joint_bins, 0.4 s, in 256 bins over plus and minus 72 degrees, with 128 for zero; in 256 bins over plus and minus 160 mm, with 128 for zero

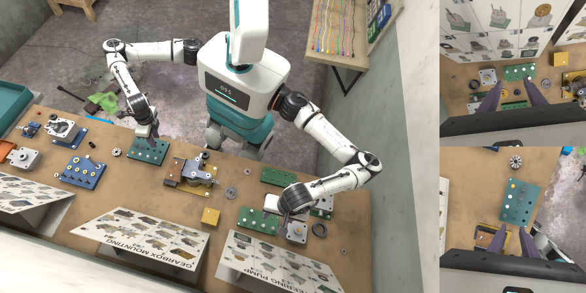R joints 97 49 -91 116 97 -92 128, 402 -194 148, 0 1 -100, -88 -48 0, 37. L joints 96 75 -77 106 97 -107 53, 400 400 212, 0 0 -100, 35 -94 0, 60. Torso joints 390. Base. Camera 674 333 1090, -39 -26 -88, -59 81 2

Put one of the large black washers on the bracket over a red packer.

123 145 128 119 123 129 114 73 128 128 128 128 128 128 128 119 128 128 128 128
